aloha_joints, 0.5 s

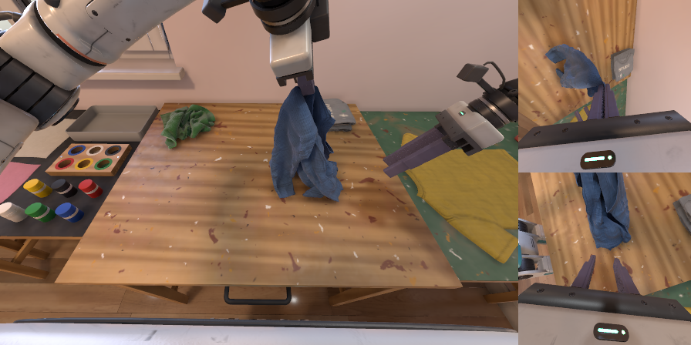R joints 98 73 -96 94 -60 79 -42, 455 -317 963, 4 50 -86, 87 -45 -22, 43. L joints 96 10 -66 95 70 -87 -14, 517 -90 1127, 50 -37 -78, 84 1 54, 3. Torso joints 342. Base. Camera 147 1 1306, 63 1 -77, 1 -100 0
[1.673, 0.179, -1.160, 1.653, 1.214, -1.526, -0.248, 0.02, 1.713, 1.282, -1.683, 1.641, -1.047, 1.374, -0.729, 0.34, 0.342, 0.000, 0.000, 0.000]

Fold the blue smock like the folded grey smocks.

[1.746, 0.219, -1.066, 1.550, 1.385, -1.653, -0.342, 0.04, 1.593, 1.254, -1.631, 1.512, -0.832, 1.357, -1.170, 0.34, 0.342, 0.000, 0.000, 0.000]
